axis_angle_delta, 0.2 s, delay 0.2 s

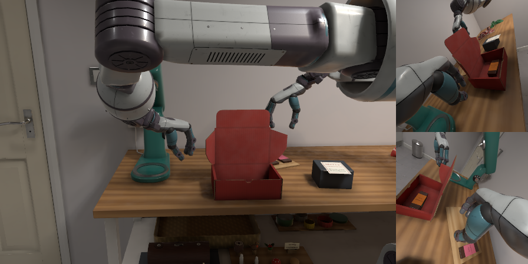R 557 211 215, 0 0 -100, 27 96 0, 54, tips 21 21 153, 30 95 155, 6 95 155. L 401 602 150, 20 -24 -95, -60 74 -31, 15, tips 21 -40 154, 30 -76 154, 6 -76 154. Base. Camera -644 579 506, 97 -2 -26, -3 -100 -1

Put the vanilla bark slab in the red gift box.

right position: 3.9 0.5 -4.2; rotation: 0.00 -0.01 1.00 18.3; gripper: 5.4; thumb: 0.0 0.0 0.0; index: 0.0 0.0 0.0; middle: 0.0 0.0 0.0
left position: 0.0 0.0 0.0; gripper: 1.6; thumb: 0.0 0.1 -0.1; index: 0.0 -0.1 0.1; middle: 0.0 0.0 0.0
base: 0.0 0.0 0.0
